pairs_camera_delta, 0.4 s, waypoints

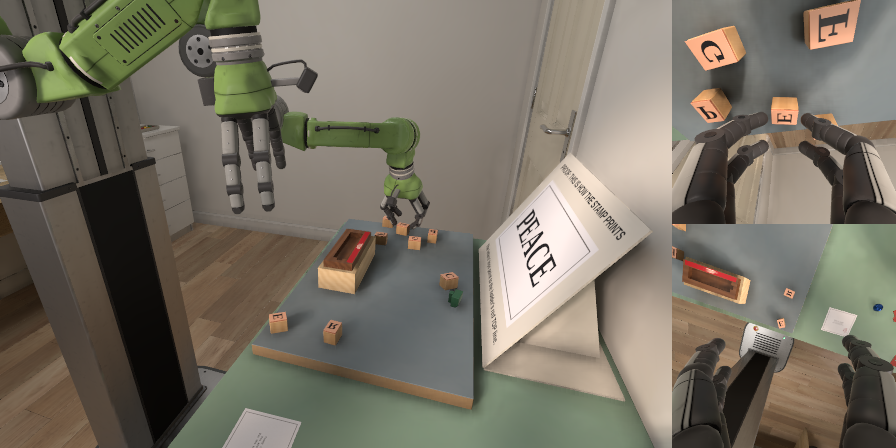R -102 -62 509, 8 88 47, 3 47 -88, 126, tips 18 -74 147, 18 74 147, -18 74 147, -18 -74 147. L 188 -16 998, 19 72 66, -87 -20 46, 36, tips 18 26 147, 18 -26 146, -18 -26 146, -18 26 146. Base. Camera 1212, -1 -91 -40

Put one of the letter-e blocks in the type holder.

R: position x=+0 y=+0 z=+0 | L: position x=+0 y=+5 z=+3 rotation rx=+0.0 ry=+0.1 rz=-0.1 grip=-4 thumb thumb_x=+0 thumb_y=-3 thumb_z=+0 index index_x=+0 index_y=+2 index_z=+0 middle middle_x=+0 middle_y=+2 middle_z=+0 ring ring_x=+0 ring_y=-2 ring_z=+0 | base forward=+0 left=+0 turn_left=+0.0
